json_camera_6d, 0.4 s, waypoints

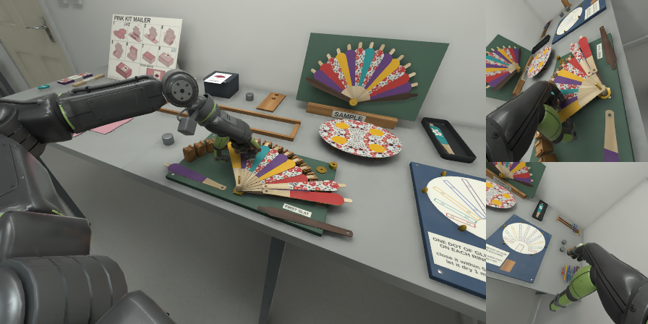R 557 47 83, 0 77 64, 58 -52 63, 96, tips 15 -12 123, 21 106 124, 4 106 125, -13 107 122, -28 104 102. L -16 -3 560, 2 73 68, -99 8 -6, 21, tips 17 -22 107, 17 -72 107, 7 -44 74, -10 -40 66, -21 -39 59. Base. Head 35 40. Camera 1252, 0 -77 -64
{"right": {"position": [0.557, 0.047, 0.083], "rotation": [-0.816, -0.370, 0.443, 0.578, -0.520, 0.629], "gripper": 0.096, "thumb": [0.015, -0.012, 0.123], "index": [0.021, 0.106, 0.124], "middle": [0.004, 0.106, 0.125], "ring": [-0.013, 0.107, 0.122], "little": [-0.028, 0.104, 0.102]}, "left": {"position": [-0.016, -0.003, 0.560], "rotation": [0.100, 0.676, -0.730, -0.995, 0.084, -0.058], "gripper": 0.021, "thumb": [0.017, -0.022, 0.107], "index": [0.017, -0.072, 0.107], "middle": [0.007, -0.044, 0.074], "ring": [-0.010, -0.040, 0.066], "little": [-0.021, -0.039, 0.059]}, "base": [0.000, 0.000, 0.000], "head": [0.616, 0.693]}

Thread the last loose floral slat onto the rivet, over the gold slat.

{"right": {"position": [0.556, 0.047, 0.083], "rotation": [-0.816, -0.370, 0.444, 0.578, -0.521, 0.629], "gripper": 0.096, "thumb": [0.015, -0.012, 0.123], "index": [0.021, 0.106, 0.124], "middle": [0.004, 0.106, 0.125], "ring": [-0.013, 0.107, 0.122], "little": [-0.028, 0.104, 0.102]}, "left": {"position": [0.005, -0.014, 0.534], "rotation": [-0.126, 0.670, -0.732, -0.992, -0.069, 0.108], "gripper": 0.021, "thumb": [0.016, -0.021, 0.107], "index": [0.017, -0.072, 0.107], "middle": [0.007, -0.044, 0.073], "ring": [-0.010, -0.040, 0.066], "little": [-0.021, -0.039, 0.059]}, "base": [0.000, 0.000, 0.000], "head": [0.616, 0.693]}
